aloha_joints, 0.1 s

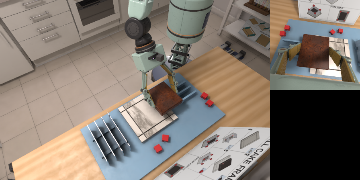R joints 95 48 114 83 32 35, 133 -783 84, 50 -25 -83, -46 -89 -2, 125. Torso joints 221. Base. Camera 273 -1250 793, -32 50 -81, 88 48 -5
[1.666, 0.844, 1.985, 1.444, 0.557, 0.606, 0.71, 0.221, 0.000, 0.000, 0.000]

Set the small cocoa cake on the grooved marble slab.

[1.690, 0.872, 1.887, 1.356, 0.569, 0.697, 0.71, 0.221, 0.000, 0.000, 0.000]
